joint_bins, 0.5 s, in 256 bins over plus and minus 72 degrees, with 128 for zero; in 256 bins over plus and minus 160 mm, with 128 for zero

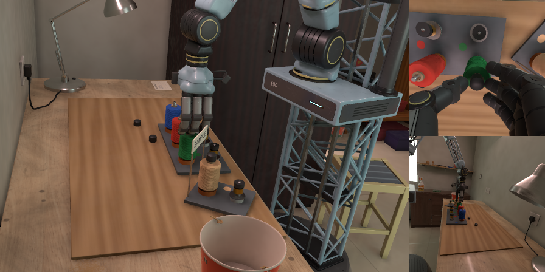R joints -10 22 -6 127 4 31 -73, 561 42 142, 0 0 -100, 29 96 0, 26, tips 0 -26 176, 30 23 179, 0 23 178, -30 23 178. Torso joints 526. Camera 1171 1009 623, -52 -75 -41, -85 52 11

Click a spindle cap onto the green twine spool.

128 128 128 128 128 128 128 12 128 130 127 128 126 127 128 126 127 128 127 127 128
